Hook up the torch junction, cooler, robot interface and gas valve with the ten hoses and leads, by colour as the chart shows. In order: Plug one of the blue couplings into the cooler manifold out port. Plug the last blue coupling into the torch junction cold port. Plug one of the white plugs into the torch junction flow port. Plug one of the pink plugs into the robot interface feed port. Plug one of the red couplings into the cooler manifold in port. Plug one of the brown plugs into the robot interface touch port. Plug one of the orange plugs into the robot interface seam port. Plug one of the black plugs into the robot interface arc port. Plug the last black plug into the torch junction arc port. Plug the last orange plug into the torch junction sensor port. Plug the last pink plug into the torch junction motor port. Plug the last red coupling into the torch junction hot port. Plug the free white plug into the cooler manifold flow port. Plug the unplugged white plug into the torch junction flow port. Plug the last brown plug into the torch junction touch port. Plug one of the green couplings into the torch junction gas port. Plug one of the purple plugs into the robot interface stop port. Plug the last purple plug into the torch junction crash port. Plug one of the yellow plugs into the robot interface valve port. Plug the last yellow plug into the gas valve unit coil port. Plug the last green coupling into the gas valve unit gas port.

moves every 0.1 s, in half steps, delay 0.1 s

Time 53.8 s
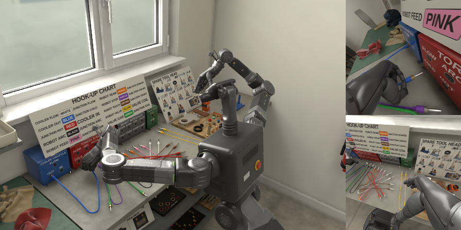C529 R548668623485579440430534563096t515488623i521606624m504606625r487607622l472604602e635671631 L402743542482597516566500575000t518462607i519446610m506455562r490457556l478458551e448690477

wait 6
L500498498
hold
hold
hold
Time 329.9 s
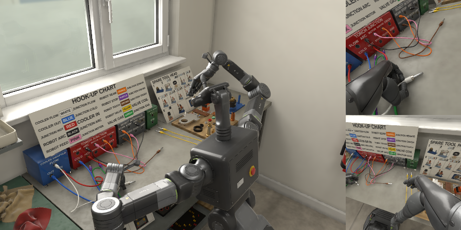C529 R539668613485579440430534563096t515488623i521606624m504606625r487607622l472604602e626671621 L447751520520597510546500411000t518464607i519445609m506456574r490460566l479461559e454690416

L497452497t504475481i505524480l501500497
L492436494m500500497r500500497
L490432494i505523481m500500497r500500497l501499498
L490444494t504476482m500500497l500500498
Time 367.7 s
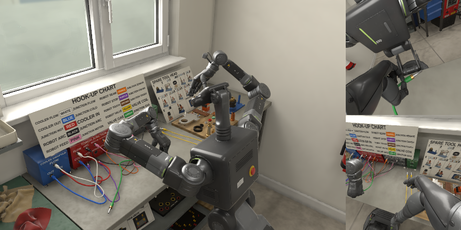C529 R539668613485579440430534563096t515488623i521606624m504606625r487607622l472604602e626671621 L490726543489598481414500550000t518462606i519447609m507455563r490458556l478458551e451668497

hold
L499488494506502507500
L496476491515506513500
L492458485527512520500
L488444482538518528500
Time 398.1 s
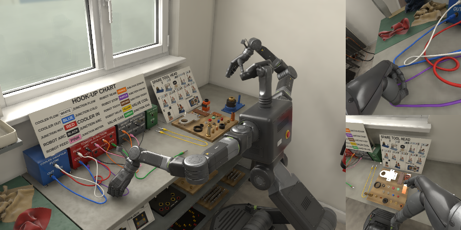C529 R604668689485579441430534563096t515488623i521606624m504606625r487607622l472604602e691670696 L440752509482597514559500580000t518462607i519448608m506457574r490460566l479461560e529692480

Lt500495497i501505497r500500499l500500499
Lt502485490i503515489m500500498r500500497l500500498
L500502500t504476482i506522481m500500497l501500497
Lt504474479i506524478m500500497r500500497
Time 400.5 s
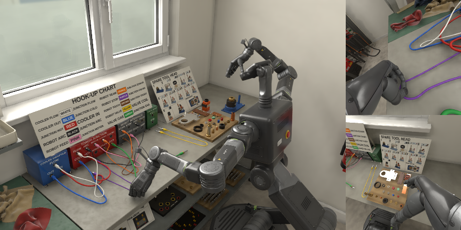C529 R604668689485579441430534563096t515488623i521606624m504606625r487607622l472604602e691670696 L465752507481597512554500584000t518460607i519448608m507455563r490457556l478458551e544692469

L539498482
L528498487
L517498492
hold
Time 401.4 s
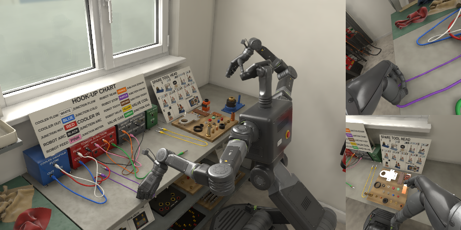C529 R604668689485579441430534563096t515488623i521606624m504606625r487607622l472604602e691670696 L472752503481597512553500585000t518461607i519448609m507454561r490456555l478458550e551691465

L499500502r500500501l501501501
hold
hold
hold
L505500495
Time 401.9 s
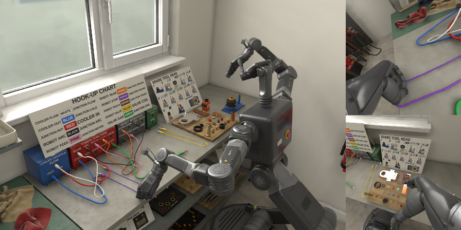C529 R605668689485579441430534563096t515488623i521606624m504606625r487607622l472604602e691670696 L472752503481597512553500585000t518461607i519448609m507454562r490456556l478458551e551691465

L511500487500502500500t502485490i503515489
L521498476500504500500t502483489i504516488
L527498469500504500500t502481487i504518486e547502481
L534498461500506500500t503479485i505519484e557504480
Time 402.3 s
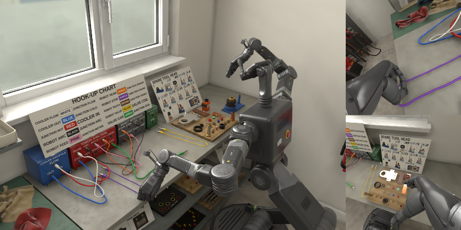C529 R604668689485579441430534563096t515488623i521606624m504606625r487607622l472604602e691670696 L475752500481597512555500584000t518461607i519448609m507454562r490456556l478458551e554691464

L535496459500508500500t502481487i504518486
L536496461500508500500t502485491i503514490
L532496463500506500500t502486491
L525498474500506500500
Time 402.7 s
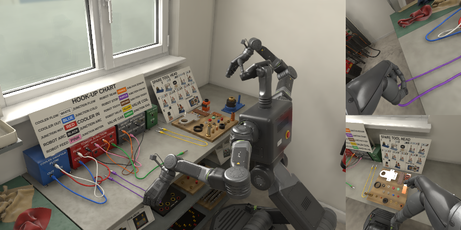C529 R604668689485579441430534563096t515488623i521606624m504606625r487607622l472604602e691670696 L481751493482597513558500581000t518461607i519448609m507454562r490456556l478458551e566691460

L516498482
L508498492
hold
hold
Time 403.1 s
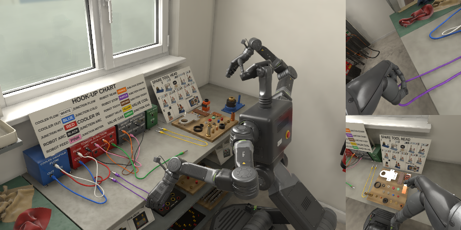C529 R605668689485579441430534563096t515488623i521606624m504606625r487607622l472604602e691670696 L484751489482597513560500580000t518461607i519448609m507454562r490456556l478458551e572690458

hold
L508500492e516506496
L517498484
L521498476
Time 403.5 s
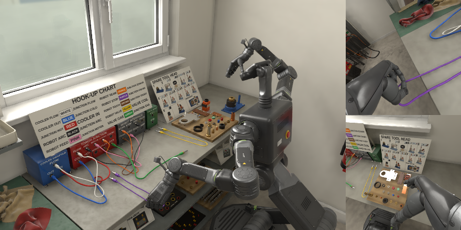C529 R604668689485579441430534563096t515488623i521606624m504606625r487607622l472604602e691670696 L485751488482597513560500580000t518461607i519448609m507454562r490456556l478458551e573690458

L520498479
L513498487
hold
hold
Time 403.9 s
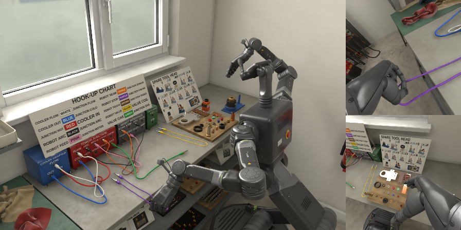C529 R605668689485579441430534563096t515488623i521606624m504606625r487607622l472604602e691670696 L489751484482597513560500580000t518461607i519448609m507454562r490456556l478458551e579689457

hold
Lt501488492i502511491m500501501r500501501l500500501
Lt501496496i501502496m500501505r500501502l500500503
Lt500506500i499491499m500503508r500504506l501502506
Lt499510500i498488499m500501507r500503509l501502507
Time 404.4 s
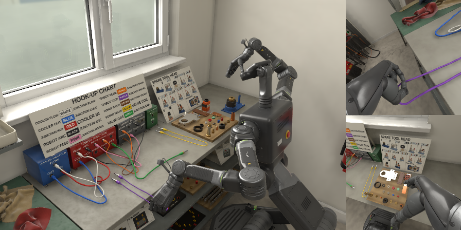C529 R605668689485579441430534563096t515488623i521606624m504606625r487607622l472604602e691670696 L489751485482597513560500580000t518461606i520447608m507455565r490457557l478458553e579689457

Lt499511501i497487500m500500506
Lt500506500i499494500m500499505l500501503
Lt500502500
hold
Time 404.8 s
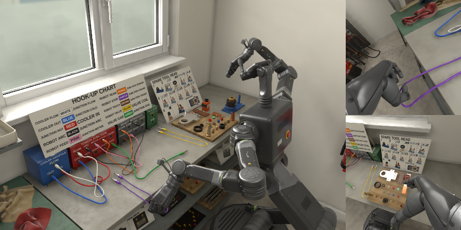C529 R605668689485579441430534563096t515488623i521606624m504606625r487607622l472604602e691670696 L489751485482597513560500580010t517471607i517435607m507456572r490460565l479460559e579689457

hold
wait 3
L500494500
L500486500
L497472505
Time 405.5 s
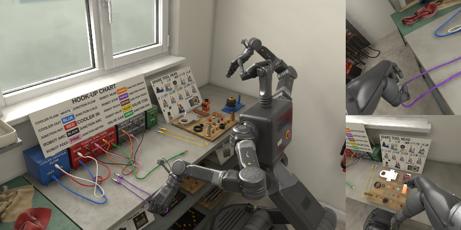C529 R605668689485579441430534563096t515488623i521606624m504606625r487607622l472604602e691670696 L489751484482597513560500580010t518471607i518435607m507456574r490460565l478461559e579689457

L493456512500502500500e496500501
L478442528e476502502
L462436548e446502507
L446438568500502500500e415500514
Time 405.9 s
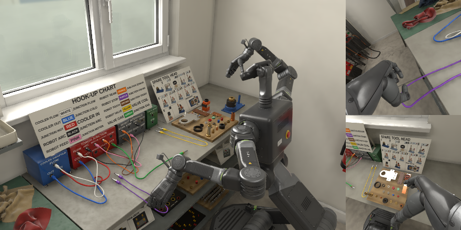C529 R605668689485579441430534563096t515488623i521606624m504606625r487607622l472604602e691670696 L487743487482597514561500579010t518471607i518435607m507456574r490460565l478461559e578689458

L434446584e393502524
L426458588500502500500e385500534
L424476588500502500500e387500542
L424490586500504500500e392506548
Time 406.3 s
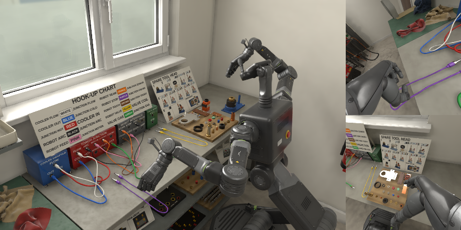C529 R605668689485579441430534563096t515488623i521606624m504606625r487607622l472604602e691670696 L475733501482597514562500579010t518471607i518435607m507456574r490460565l478461559e559689462

L422494585
L423498582500502500500
L428502577500502500500
L439500564
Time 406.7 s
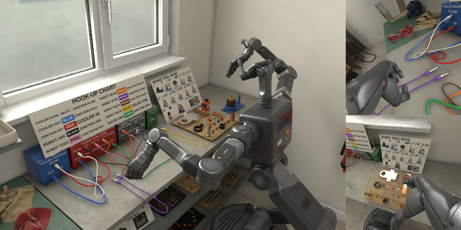C529 R604668689485579441430534563096t515488623i521606624m504606625r487607622l472604602e691670696 L460732517483597514563499578010t518471607i518435607m507456574r490460565l478461559e538690472

L457498545
L475498526
L491498513
hold
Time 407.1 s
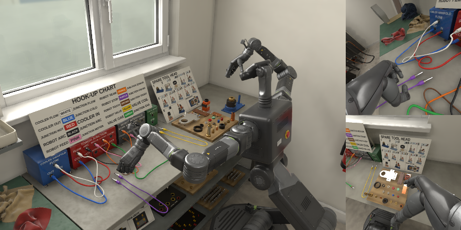C529 R604668689485579441430534563096t515488623i521606624m504606625r487607622l472604602e691670696 L451732527483597515564499577010t518471607i518435607m507456574r490460565l478461559e528691481

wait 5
L502496500
hold
hold
L502498500
hold
L500504500498500500500t500498499i500501500
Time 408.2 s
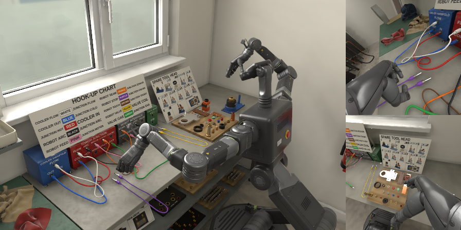C529 R604668689485579441430534563096t515488623i521606624m504606625r487607622l472604602e691670696 L450732528483597515564500577010t518471607i518435607m507456574r490460565l478461559e528691481

L497512505497502503500t501492497i501506498m500500498r500499499l500500499
L490528511493500506500t500498499i500501499m500501500r500500501l501500500
L483546516490500509500t501493497i501507497m500500498r500499499l501500499
L482558519488500511500t499502502i499499502m500500501r500500501l500500501
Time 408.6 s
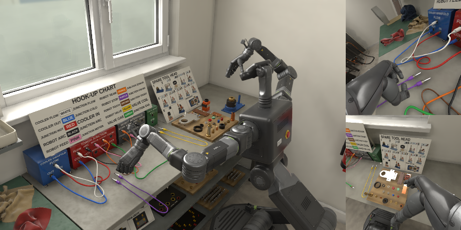C529 R604668689485579441430534563096t515488623i521606624m504606625r487607622l472604602e691670696 L449734529481597513564502577004t518466605i518439606m507456573r490460565l479461559e527691482

L481558517488500511500t500499500i500503500m499500500r500500499l500500499
L487550513490500509500t499504502i499497502m500500502r500500501l500500501
L494540508m500500501
L501528504m500500501
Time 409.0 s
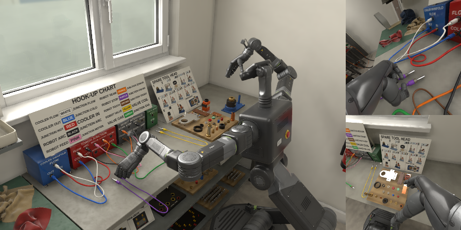C529 R604668689485579441430534563096t515488623i521606624m504606625r487607622l472604602e691670696 L445746532475597505563512576003t518466605i518440607m506457573r490460565l479461559e523694487

L506516507504500499500
L509508510507500494500
L511506512512500491500
L508506508514500488500
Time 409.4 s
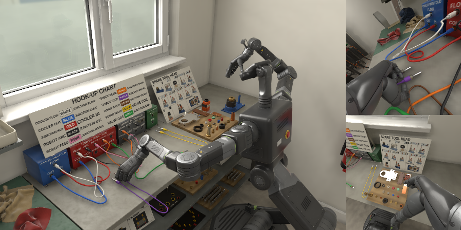C529 R604668689485579441430534563096t515488623i521606624m504606625r487607622l472604602e691670696 L446750533476597506563511577006t517468606i518438608m506457574r490460566l479461560e522695488

L505506503512500491500
L502504501509500494500
hold
L502500500501500498500t501501500
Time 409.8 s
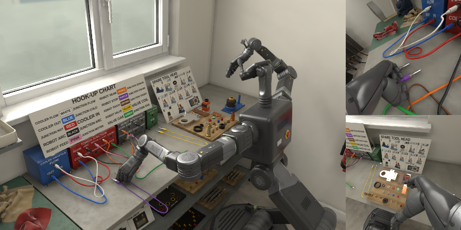C529 R604668689485579441430534563096t515488623i521606624m504606625r487607622l472604602e691670696 L447752535482597514564501577006t517468606i518438608m506457574r490460566l479461560e523694487

Lt501501501
hold
Lt500501501
hold
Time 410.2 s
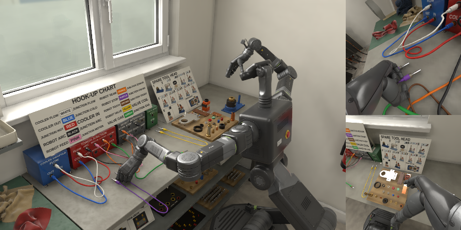C529 R604668689485579441430534563096t515488623i521606624m504606625r487607622l472604602e691670696 L447752535483597515564500577006t518468606i518438608m506457574r490460566l479461560e523694487

L502498500t500496500i501504500
L500496498i501505500
L499494496
Lt500497500i500505500
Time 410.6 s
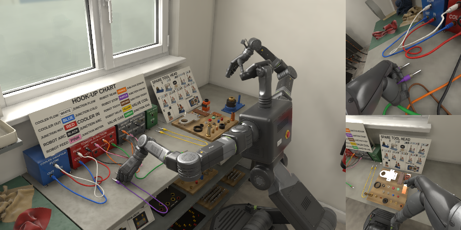C529 R604668689485579441430534563096t515488623i521606624m504606625r487607622l472604602e691670696 L447752535483597515564500577002t518466606i519440608m506457574r490460566l479461560e523694487

Li500505500
L500496500i500505500
Lt501494496i502508496m500500499r500500499l500500499
Lt502483489i504517488m500500497r500500497l500500497
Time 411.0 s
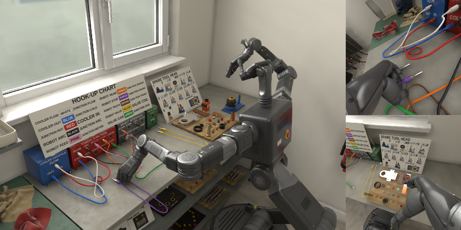C529 R604668689485579441430534563096t515488623i521606624m504606625r487607622l472604602e691670696 L447751534483597514564500577000t518464607i519445609m506457574r490460566l479461560e523694487

L502494500t504474481i506523480l501500497
L502484500i505523481m500500497r500500497
L503468497t504476484i505522483m500500497r500500497l501499497
L507446494t503480487i504519486m500500497
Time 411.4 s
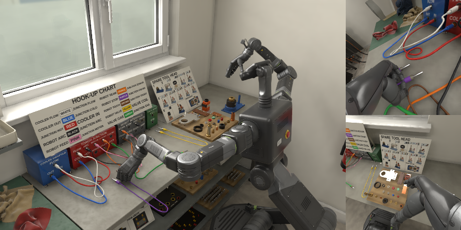C529 R604668689485579441430534563096t515488623i521606624m504606625r487607622l472604602e691670696 L447750534483597514564500577000t518462605i519447607m506457571r490460563l479461557e523694487

L511432493t502484490i503516489m500500497r500500497
L513434493t502487493i503513492m500500497r500500497l500500498
L511450493m500500497l500500498
L505472497t502487493m500500497r500499497l500500498
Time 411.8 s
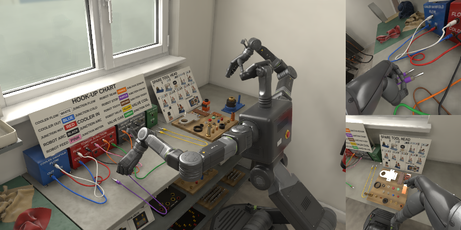C529 R604668689485579441430534563096t515488623i521606624m504606625r487607622l472604602e691670696 L448739533483597515564500577000t517462606i519447608m506456568r490460560l479460554e524692485

hold
Lm500499497l500499499
hold
Lr499499499l500499499
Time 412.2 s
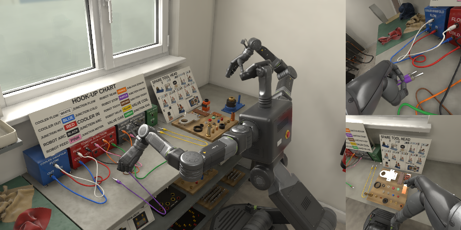C529 R604668689485579441430534563096t515488623i521606624m504606625r487607622l472604602e691670696 L449736533483597514564500577000t517462606i519447608m506456564r491459557l479460552e525692485

hold
hold
hold
hold
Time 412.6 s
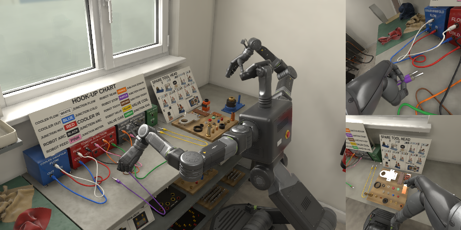C529 R604668689485579441430534563096t515488623i521606624m504606625r487607622l472604602e691670696 L449736533483597514564500577000t517462606i519447608m506455563r490458556l478459551e525692485

hold
hold
hold
hold
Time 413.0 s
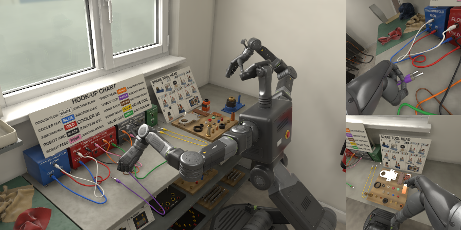C529 R604668689485579441430534563096t515488623i521606624m504606625r487607622l472604602e691670696 L449736533483597514564500577000t517462606i519447608m506455563r490458556l478459551e525692485

hold
hold
hold
hold
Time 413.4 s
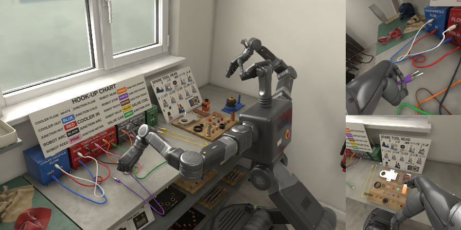C529 R604668689485579441430534563096t515488623i521606624m504606625r487607622l472604602e691670696 L449736533483597514564500577000t517462606i519447608m506455563r490458556l478459551e525692485

hold
hold
hold
hold
